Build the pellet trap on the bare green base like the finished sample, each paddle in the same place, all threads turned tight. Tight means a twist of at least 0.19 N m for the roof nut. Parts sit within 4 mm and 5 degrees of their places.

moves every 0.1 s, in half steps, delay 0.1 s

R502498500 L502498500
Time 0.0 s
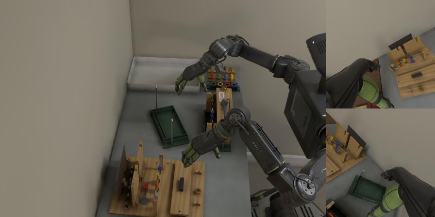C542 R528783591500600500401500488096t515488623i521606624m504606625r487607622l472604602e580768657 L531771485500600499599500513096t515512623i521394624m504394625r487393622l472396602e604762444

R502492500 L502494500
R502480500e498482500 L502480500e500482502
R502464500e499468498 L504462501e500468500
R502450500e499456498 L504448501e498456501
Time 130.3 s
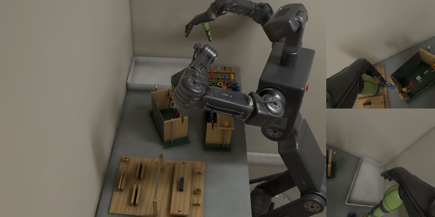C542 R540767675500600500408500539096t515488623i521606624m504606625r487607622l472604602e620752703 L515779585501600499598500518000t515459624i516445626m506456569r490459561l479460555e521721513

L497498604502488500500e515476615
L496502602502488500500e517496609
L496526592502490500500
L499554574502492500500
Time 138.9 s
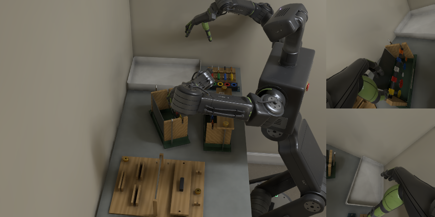C542 R540767675500600500408500539096t515488623i521606624m504606625r487607622l472604602e620752703 L516803587494600499585504447037t515479625i523428625m506427626r491460566l479461560e519726510

L520502418499574498500t500497500i500504500m500505500r499500500l499500500e563522351
L515506430500566498500i500504500m500505500l499500500e565512384
L514508442500556498500t500497500l500500501e557508417
L511510447499552498500t500497500r500499500l501500500
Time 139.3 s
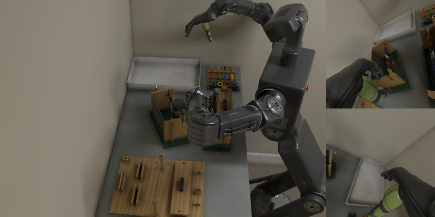C542 R540767675500600500408500539096t515488623i521606624m504606625r487607622l472604602e620752703 L520804572496600502548504412030t515477624i523431625m506431625r490460566l478461560e531731479

L508510450498550500500t500496499i500502500m500502499r500499498l501500498e542526446
L505510454500546500500t500498500i500501500m500501500r500500499l500500499e535548451
L507510454498546500500t500497500i500502500m500502500r500500498l500500498e529558458
L504512448498550500500t500501500i501500500m500499500r500500501l500500501e526556467
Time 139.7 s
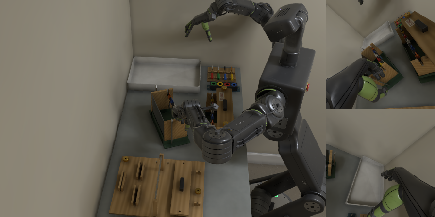C542 R540767675500600500408500539096t515488623i521606624m504606625r487607622l472604602e620752703 L522807561497600503515504401026t515473624i523432625m506433625r490460565l478461559e541737466

L503514443498558500500t500501500m500499500e523552473
L502514439500564500500i500499500e516538483
L500518432500570500500e505524495
L495522427498574500500
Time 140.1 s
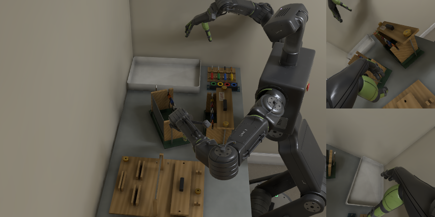C542 R540767675500600500408500539096t515488623i521606624m504606625r487607622l472604602e620752703 L522810549499600503472503404027t515474624i524432625m506432625r490460566l478461559e546748460

L494528424498576501500
L492532424498578501500
L492538424498578501500
L491542426498578501500
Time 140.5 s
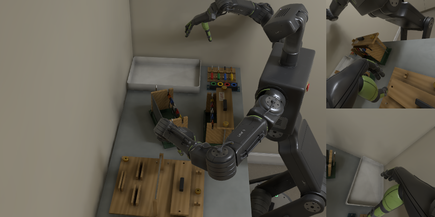C542 R540767675500600500408500539096t515488623i521606624m504606625r487607622l472604602e620752703 L520817532500600503426502433027t515474624i524432625m506432625r490460566l478461559e545750461

L491542426495576503500e471494526
L491540428495574503500
L491536436495566503500
L494530447496554501500
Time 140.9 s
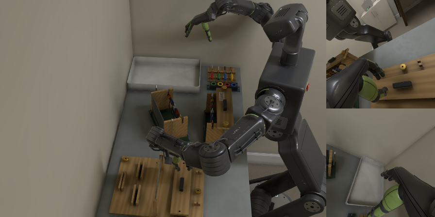C542 R540767675500600500408500539096t515488623i521606624m504606625r487607622l472604602e620752703 L518826517500600502402501481027t515474624i524432625m506432625r490460566l478461559e540749465

L495520462498540501500
L498514475498526501500
L499508485498514501500
L499502494500508502500
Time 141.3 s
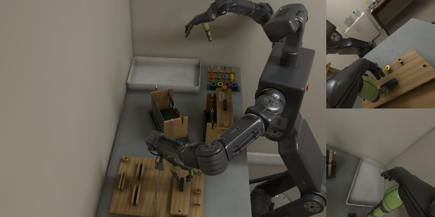C542 R540767675500600500408500539096t515488623i521606624m504606625r487607622l472604602e620752703 L517830509500600501400500507027t515474624i524432625m506432625r490460566l478461559e538750467

L500500498
hold
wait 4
L503498503
hold
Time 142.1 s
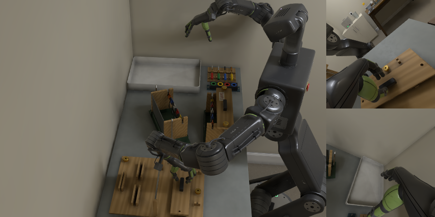C542 R540767675500600500408500539096t515488623i521606624m504606625r487607622l472604602e620752703 L517831509500600501400500509027t515474624i524432625m506432625r490460566l478461559e538751467

hold
L502500500
L502508500
L502518500
L502526500
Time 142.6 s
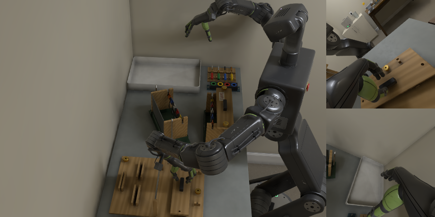C542 R540767675500600500408500539096t515488623i521606624m504606625r487607622l472604602e620752703 L517832509500600501400500509027t515474624i524432625m506432625r490460566l478461559e538751467

L500528500
L502522500
L502512499
L502504499
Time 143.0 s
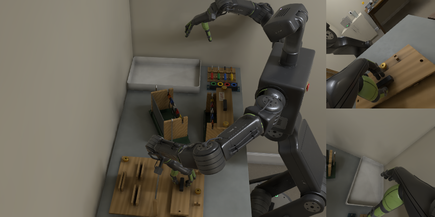C542 R540767675500600500408500539096t515488623i521606624m504606625r487607622l472604602e620752703 L517838509500600501400500509027t515474624i524432625m506432625r490460566l478461559e536752469

L502500500500500500500
hold
hold
Lt500496500i500505500m500504500
hold
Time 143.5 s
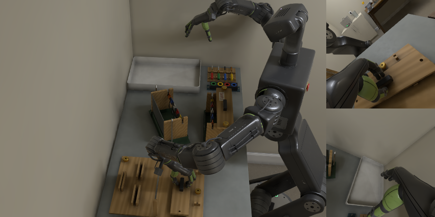C542 R540767675500600500408500539096t515488623i521606624m504606625r487607622l472604602e620752703 L517838509500600500400500509027t515474624i524432625m506432625r490460566l478461559e536753469

Lt500496500m500505500
Lt500496500i500505500m500505500
Li500505500m500505500
Lt500497500i500505500m500505500
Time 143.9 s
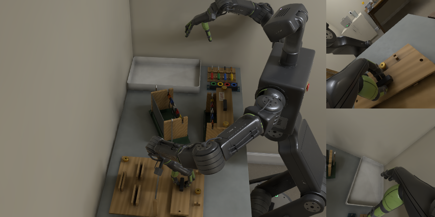C542 R540767675500600500408500539096t515488623i521606624m504606625r487607622l472604602e620752703 L517838509500600500400500510017t515469624i524437625m506438625r490460566l478461559e536753469

Lt500501500i500501500m501500500
Lt500495499i500502499m500501499r500500499
Lt501489497i499504498m500503498r500500497l501500497
Lt501485495i499506498m499506497
L502496499t501487496r500500497
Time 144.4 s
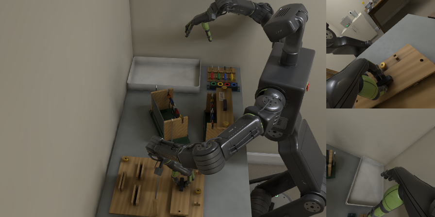C542 R540767675500600500408500539096t515488623i521606624m504606625r487607622l472604602e620752703 L517838509500600501400500509013t515468624i524440625m506440625r490460565l479461559e536753469

L502484499t501487496i499507498m500507497r500500497l501499498
L501468502l501499498
L501446515r500500497l500500498
L497426528500496500500r500500497l500500498
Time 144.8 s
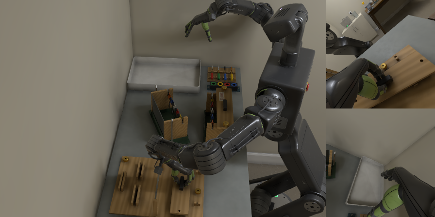C542 R540767675500600500408500539096t515488623i521606624m504606625r487607622l472604602e620752703 L517836509500600501400500510011t515467624i524441625m507440625r490460561l479460555e537752468

L494414542500494500500
L492410550498494500500r500499497l500499498
L491408553498494500500
L491406555500494500500
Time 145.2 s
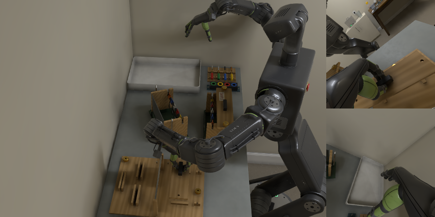C542 R540767675500600500408500539096t515488623i521606624m504606625r487607622l472604602e620752703 L516819517500600500400500506011t515467624i524441625m507440625r490460558l479460553e536748469

L493406554500492500500r500499499l500499498e478466530
L493408554500492500500e480462530
L492412558500492500500e476462539
L490420566502492500500r500499499
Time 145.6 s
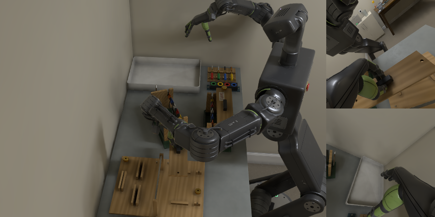C542 R540767675500600500408500539096t515488623i521606624m504606625r487607622l472604602e620752703 L513799529500600500400500501011t515467624i524441625m507440625r490458557l478459551e532741475

L487442581502490500500
L484468593500488500500
L481486602500488500500
L481494604500488500500e465486586
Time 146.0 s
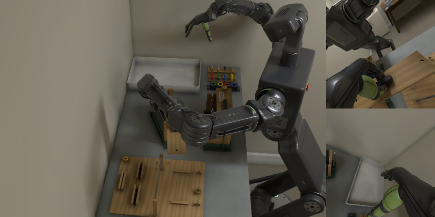C542 R540767675500600500408500539096t515488623i521606624m504606625r487607622l472604602e620752703 L510787546500600500400500493011t515467624i524441625m507440625r490458556l478458551e525735487

L481498602502486500500e471486586
L482502601501486502500e475494587
L482512599500488502500e478506589
L482520599502488500500e482510592
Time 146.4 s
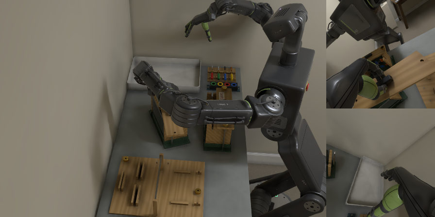C542 R540767675500600500408500539096t515488623i521606624m504606625r487607622l472604602e620752703 L505787568500600500401500483011t515467624i524441625m507440625r490458556l478458551e518733505

L483530597502488500500
L482534592501488502500
L485534581501488502500
L488526567502490500500
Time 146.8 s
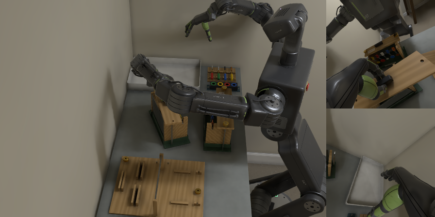C542 R540767675500600500408500539096t515488623i521606624m504606625r487607622l472604602e620752703 L500793590500600500403500475011t515467624i524441625m507440625r490458556l478458551e515737525

L492518543
L495508521500498502500
L499502506500498502500
hold
